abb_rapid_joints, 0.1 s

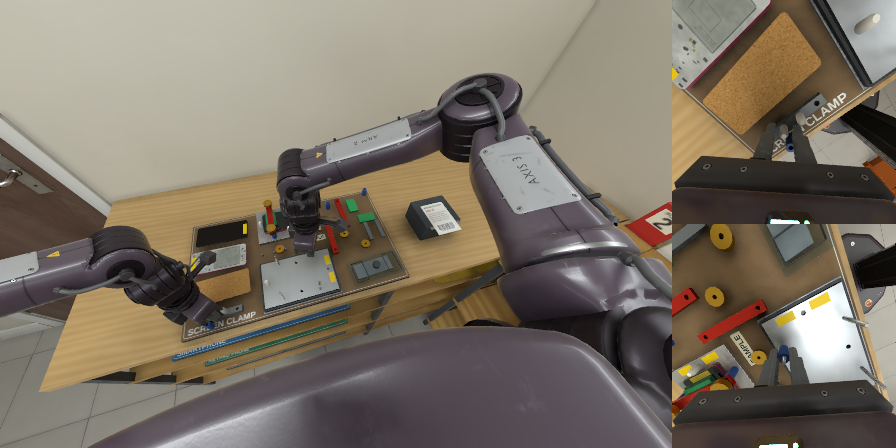R joints 98 16 -114 96 -68 5 102, 450 -38 66, 0 0 -100, -92 38 0, 14. L joints 102 59 -125 124 -66 -9 107, 356 241 44, 0 0 -100, -70 -71 0, 24. Torso joints 774. Base. Camera 127 -18 625, 57 -16 -81, -27 -96 0
T_ROB_R: MoveAbsJ [98.2,16.1,-114.1,96.3,-67.6,5.4,102.1], vmax, fine, tool0;
T_ROB_R: g_MoveTo 14.0;
T_ROB_L: MoveAbsJ [101.7,58.7,-125.1,124.5,-65.8,-9.0,107.3], vmax, fine, tool0;
T_ROB_L: g_MoveTo 23.8;
Set_torso [773.8];
Set_base [0.0,0.0,0.0];

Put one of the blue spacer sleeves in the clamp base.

T_ROB_R: MoveAbsJ [97.5,15.9,-114.4,95.6,-67.2,4.9,101.7], vmax, fine, tool0;
T_ROB_R: g_MoveTo 0.0;
T_ROB_L: MoveAbsJ [101.4,58.7,-125.2,124.3,-65.6,-9.2,107.2], vmax, fine, tool0;
